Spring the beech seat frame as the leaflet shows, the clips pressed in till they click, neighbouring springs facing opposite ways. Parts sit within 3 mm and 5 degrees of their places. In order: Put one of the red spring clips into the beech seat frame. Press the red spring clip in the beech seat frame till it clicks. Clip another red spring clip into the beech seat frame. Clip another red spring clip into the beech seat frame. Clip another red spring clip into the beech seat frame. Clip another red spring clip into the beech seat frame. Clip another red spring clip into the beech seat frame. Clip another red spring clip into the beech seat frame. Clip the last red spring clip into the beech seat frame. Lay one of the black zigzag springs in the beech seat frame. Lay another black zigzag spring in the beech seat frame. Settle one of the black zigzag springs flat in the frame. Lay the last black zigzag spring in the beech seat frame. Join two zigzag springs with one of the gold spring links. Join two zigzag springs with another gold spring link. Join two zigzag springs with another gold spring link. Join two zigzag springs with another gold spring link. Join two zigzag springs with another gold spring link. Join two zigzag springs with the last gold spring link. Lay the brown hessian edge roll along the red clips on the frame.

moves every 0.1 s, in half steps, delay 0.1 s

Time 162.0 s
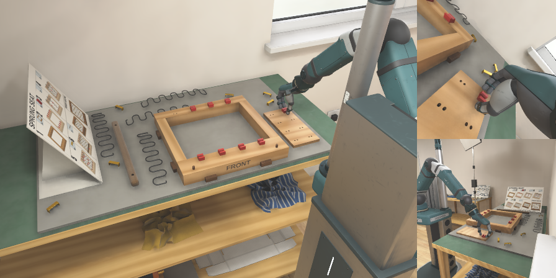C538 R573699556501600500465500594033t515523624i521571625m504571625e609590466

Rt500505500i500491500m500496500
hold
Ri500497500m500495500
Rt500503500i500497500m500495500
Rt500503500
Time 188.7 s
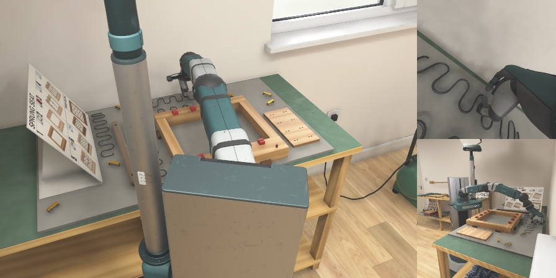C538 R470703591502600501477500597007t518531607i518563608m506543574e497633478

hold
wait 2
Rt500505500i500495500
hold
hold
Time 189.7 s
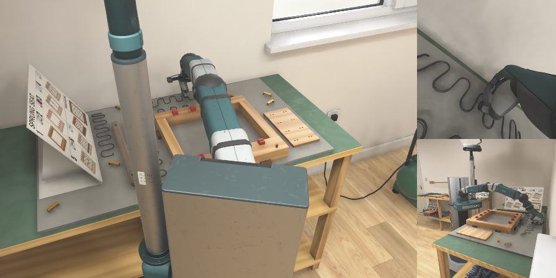C538 R470704591502600501477500597000t518536607i519556608m506543574e497633478

Rt500500499i500498499
Rt501506497i501494497m500500498
Rt500504500i500498500m500501500
Rt500503501i500501501m500500501
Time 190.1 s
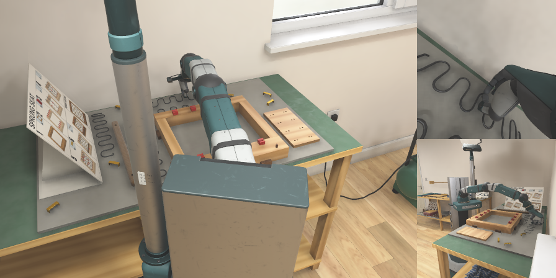C538 R470704591502600501477500597000t518536606i519552607m506543574e497633478

R500500500t500503498i500496498m500500501
R500498500t501508495i502491494m500500497
R500486500t501506495i502492494m500500497
R500472500t501506497i502493496m500500497
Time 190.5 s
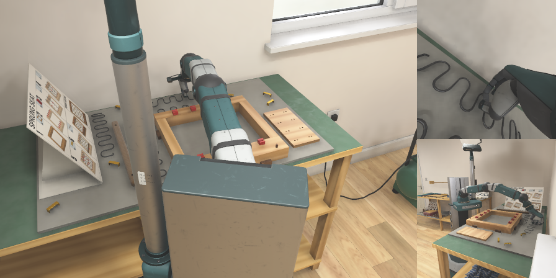C538 R470704591502600501477500597000t518538606i519552608m506543573e497633478

R500454500m500500497
R500446500m500500497
R500446500i498494496m500500497
R500458500t501507496m500500497
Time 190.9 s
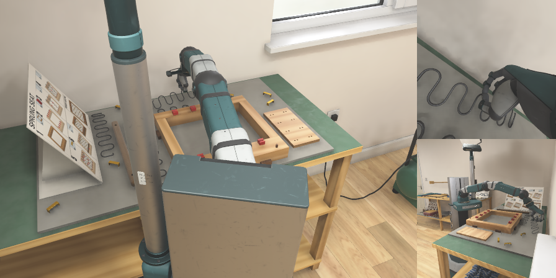C538 R470696591502600501477500597000t518537606i523550607m506543569e497630478

R500474500
Rm500500497
hold
hold
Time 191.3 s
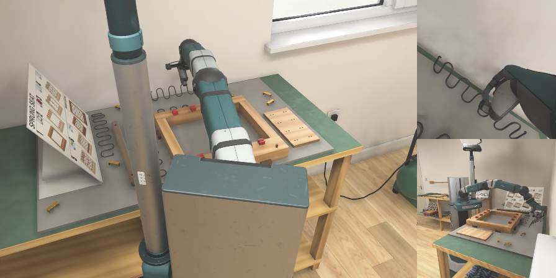C538 R470690591502600501477500597000t517537606i519551608m506543566e498628477

Rm500501498
hold
hold
R502472500
R502440498502500500500
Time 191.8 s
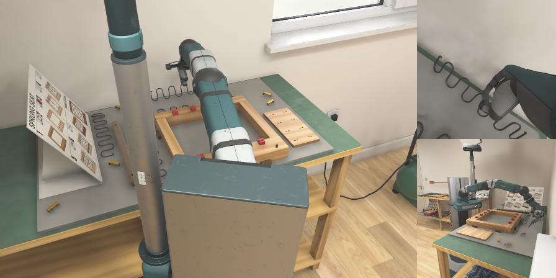C538 R470690591502600501477500597000t517537606i519551608m506544563e498628477

R502406496504500502500i502493496
R502386494506500502500m500501500
R502374492506500502500t502509495i501492494
R505372486504502502500t502511494i497491494
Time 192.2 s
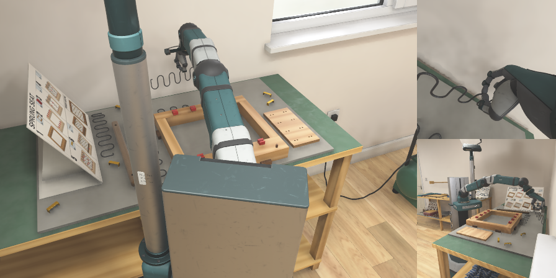C538 R470667590501600505477496597000t517538606i524550608m506545563e498618474

R520394457498510506500i498491493
R538424424491520510500t504507496i501493495
R551458397483528515500t503508496m500499502
R556484387479532515500i502492494
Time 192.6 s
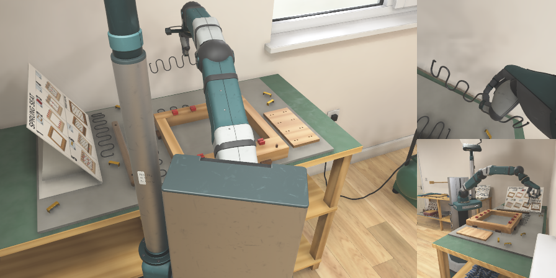C538 R475651579496600502486498599000t517538606i519551608m506545563e501603466

R558502385477534515500t503509495m500499502
R560502383479536515500i502491493
R560500381479536515500
R562500383477538513500t503511494i503490492
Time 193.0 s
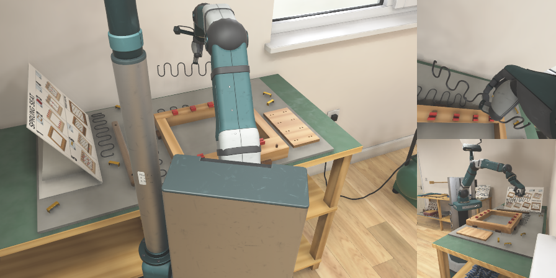C538 R486650555483598491510511599000t517538606i519551608m506544565e507583447

R564502385475542515500
R567502393475548515500
R568502415475558517500t503512493i503488491m500500499
R567502439473564519500
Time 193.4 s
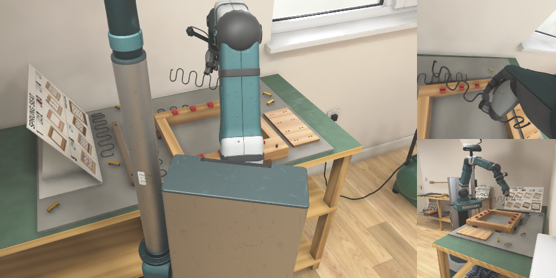C538 R498650532468593484537528588000t517538606i519551608m506544565e512572430

R564506459473568517500
R560516467473568515500t503514492i503487490m500501499
R555544473477560513500
R545578480482548509500
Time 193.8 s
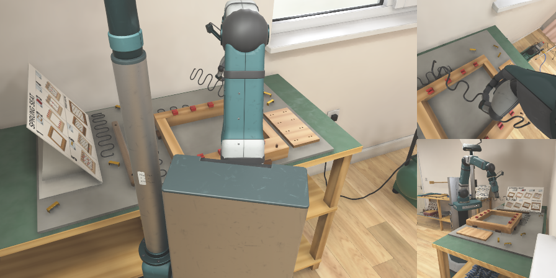C538 R509652523450586487568548556000t517538606i519551608m506545564e515571425

R527602489488528505500
R512606495494512502500
R504588500
R502562502
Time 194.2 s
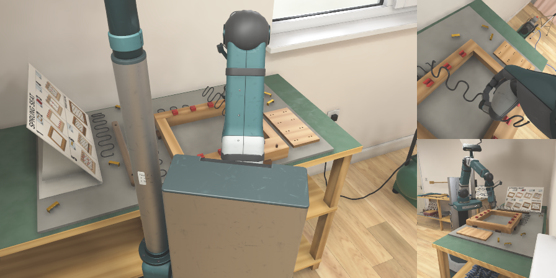C538 R513672521445583491574554540000t517538606i519551608m506545564e517573431

R502532500
hold
Rt502510495i502490492m500500499
Rt503511494i503489492
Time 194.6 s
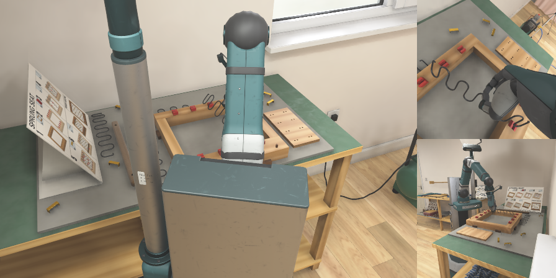C538 R513678521445583491574554540000t517538606i519551608m506545564e517575435

Rt503512493i503488490
Rt503514492i503486489
hold
hold
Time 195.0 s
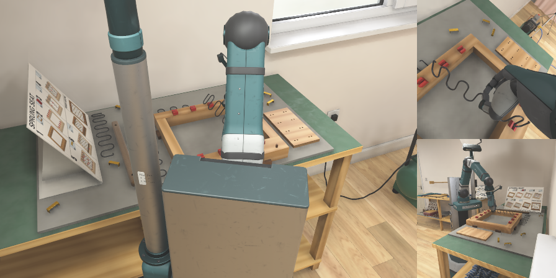C538 R513678521445583491574553540000t517538606i519551608m506545563e517575435

R498498498500506502500
R496496498498512502500
R494494496494516502500
R494494498494518504500
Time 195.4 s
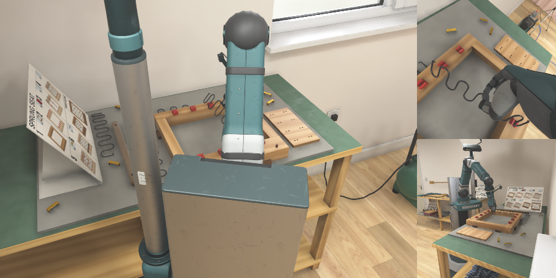C538 R513677521444583493576555535000t518538606i519551608m506545563e517575434

R494496496494516502500
R496496498496512502500
R498498498
hold
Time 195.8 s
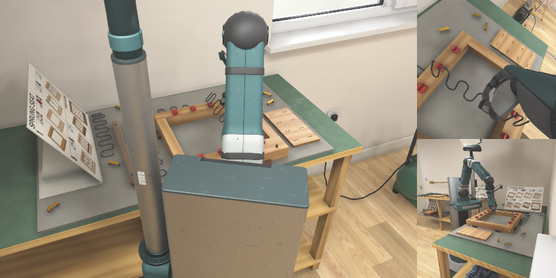C538 R512677521442581496578557525000t518538606i519551608m506545563e516575435

R500500500500500500500
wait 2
R500514500
R498528500502500500500
R498532500
R500528498502498500500
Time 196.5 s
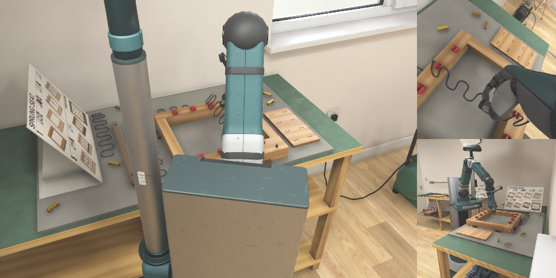C538 R511679521442581497578557525000t518538606i519551608m506545563e516575436

R502524498
R502520500
R500512500
hold
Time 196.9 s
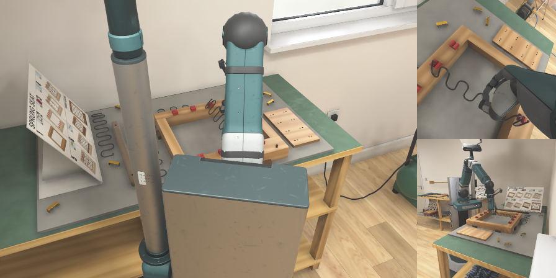C538 R511685521442581497578557527000t518538606i519551608m506545563e517576438

hold
hold
R504504502500502500500t503512494i503488490
R508508504t503509496i502490492
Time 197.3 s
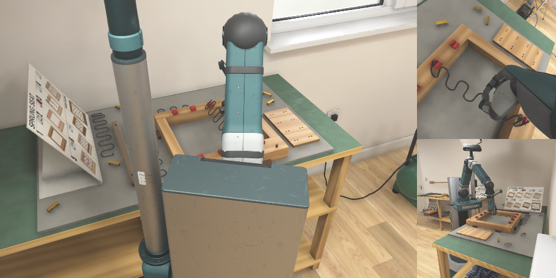C538 R511685521442581497578557527000t518538606i519551608m506545563e517577438

R510510503500502500500t503507497i502492493
R510508503500502500500t503505498i502493495
R510508503t502504499i501494495
R510510503500502500500t502503499i501495496
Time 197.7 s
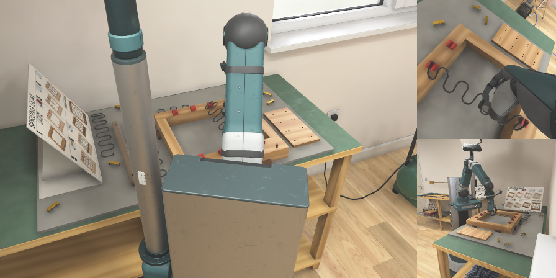C538 R513687521442581497578557525000t518538606i519551608m506545563e517577439

R510510503t501503499
R508510504500502500500t501502499i501496497
R508510504500502500500m500500501
R508512502500502500500
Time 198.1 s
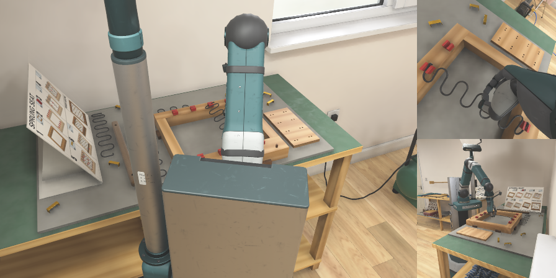C538 R515689522442581498579557525000t518538606i519551608m506545563e518578441

R508512502500502500500t500502500m500500502
R508510502500502500500
R506506502
Rm500499501
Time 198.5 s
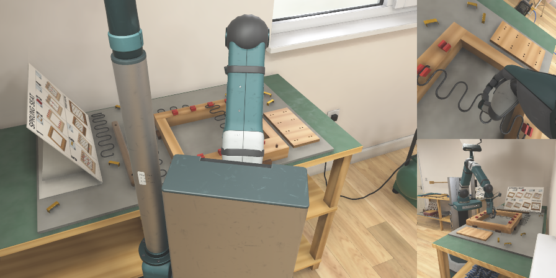C538 R516691522442581499579557523000t519538606i519551608m506545564e519579442

Rt500501500i501497498m500499502
R500500500
Rm500500502
Rm500500502
Ri500498498m500500501
